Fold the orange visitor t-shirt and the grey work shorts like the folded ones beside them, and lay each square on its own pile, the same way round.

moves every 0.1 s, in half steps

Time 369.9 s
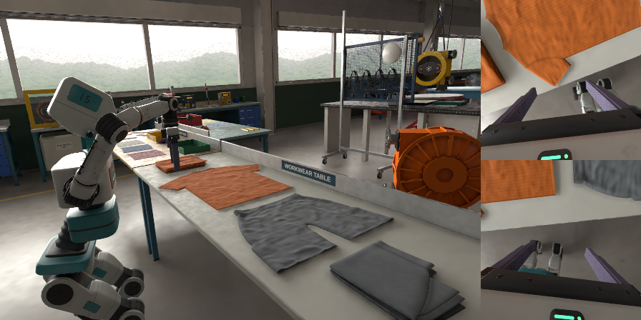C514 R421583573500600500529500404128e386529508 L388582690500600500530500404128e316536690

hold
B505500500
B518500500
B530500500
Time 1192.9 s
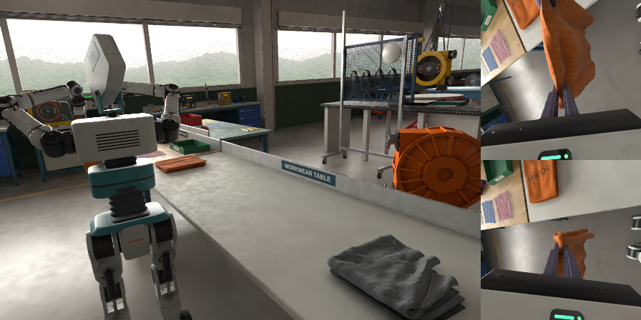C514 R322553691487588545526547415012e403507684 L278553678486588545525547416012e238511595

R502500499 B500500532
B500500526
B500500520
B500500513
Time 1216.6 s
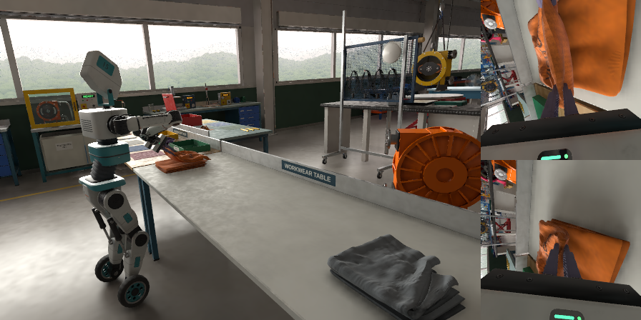C514 R375621792563566541445575464011e392548729 L350621831564565541445576465011e259549853

R477528484503500497500 L477528484
R477526486e481510528 L479528485502502499500
R480524487500502498500e480496532 L480524487502502499500e500514500
R482522488500502498500e481504526 L482522490503500497500e500518500
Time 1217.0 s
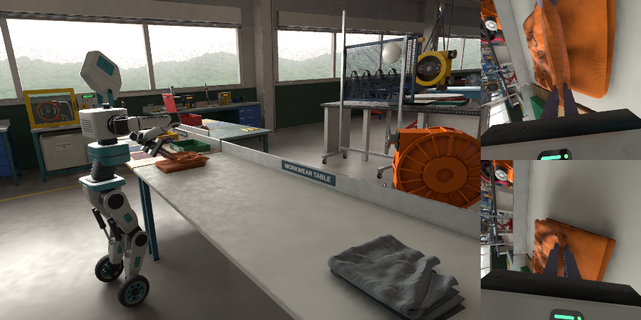C514 R370627789565564542446577465011e389551735 L345627828565564541446577466011e258554854

R484520488500500498500 L484520490
R486518489502500499500 L486518491
R488516491e491510512 L488516491
R489514493500500498500e485500519 L491512494502500499500
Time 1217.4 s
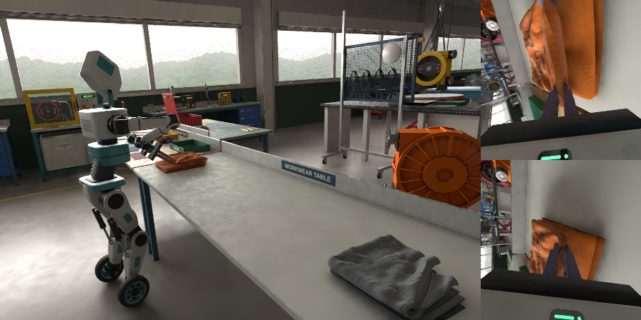C514 R367631787565563542447578466011e386554738 L342631826566563542447578466011e258557853

R493510494e483498519 L491512496
R495508495e489494514 L493510496
R497504495 L497504497
R497504497 L499502498
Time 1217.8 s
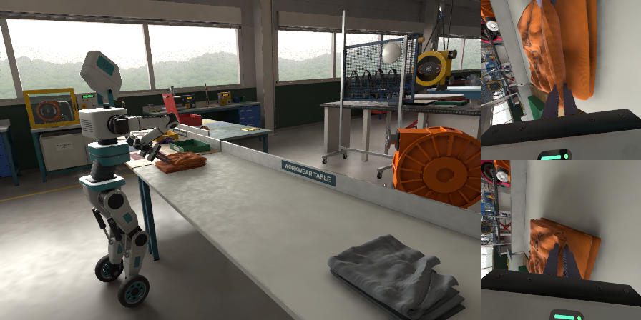C514 R366633786566562542448578466012e384552741 L341633825566562543448579467011e258559853

L498502500
hold
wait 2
R500498500
R502496500 L501496502
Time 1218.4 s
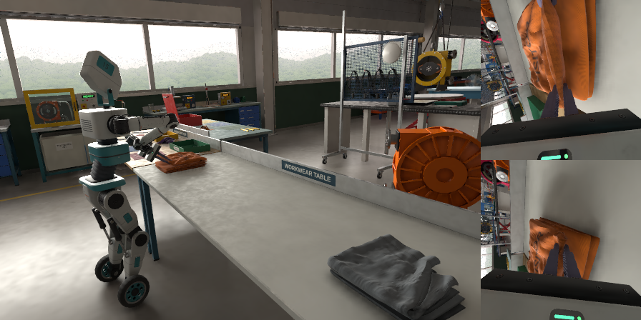C514 R366633786566562542448578466012e384553741 L341633825566562543448578467011e258560853

R502492500 L501492502
R503490503 L503490503
R505488503 L505488503
R505486503 L505486503
